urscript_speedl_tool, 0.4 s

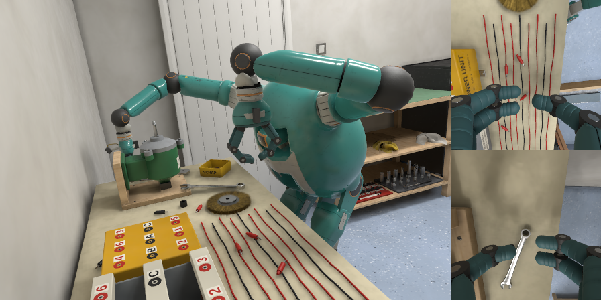R -438 445 1268, 0 100 0, -36 0 93, 23, tips 0 -20 130, 12 20 130, -12 19 131. L 43 263 742, 0 100 0, 97 0 22, 14, tips 0 16 130, 12 -15 131, -12 -15 131. Base. Camera 1282, -3 29 96, 99 12 0

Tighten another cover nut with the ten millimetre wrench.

speedl(in_tool([0.017, -0.072, 0.000, -0.01, 0.00, -0.08]), a=5) # right
rq_move(208) # right
set_thumb([0.000, 0.000, 0.000]) # right
set_index([0.000, 0.000, 0.000]) # right
set_middle([0.000, 0.000, 0.000]) # right
speedl(in_tool([0.000, 0.000, 0.000, 0.00, 0.00, 0.00]), a=5) # left
rq_move(227) # left
set_thumb([0.000, 0.000, 0.000]) # left
set_index([0.000, 0.000, 0.000]) # left
set_middle([0.000, 0.000, 0.000]) # left
set_base([-0.004, -0.020, -0.073])
